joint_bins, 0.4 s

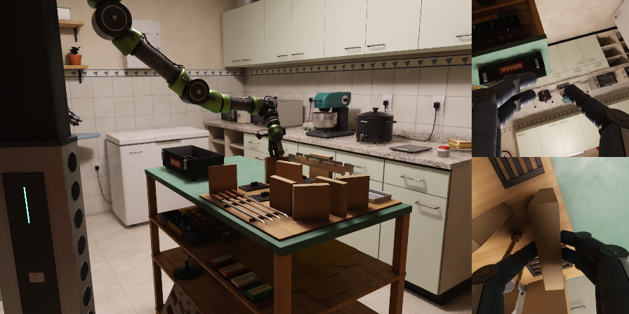R joints 64 44 40 -40 -88 -73, 295 -822 111, 3 -10 -99, 97 25 0, 20, tips 0 -19 144, 12 18 146, -12 18 146. L joints -11 -29 141 0 -36 -132, 440 78 290, 53 -60 -60, 85 41 34, 33, tips 0 26 146, 12 -25 147, -12 -25 147. Torso joints 792. Base. Camera -1233 -613 440, 98 -2 -20, -2 -100 -2

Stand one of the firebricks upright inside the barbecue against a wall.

128 125 142 128 120 121 8 128 134 125 128 123 126 128 123 126 128 128 128 129 128 127 67 128 128 128 128 128 128 128 128 128 128 128 128 128
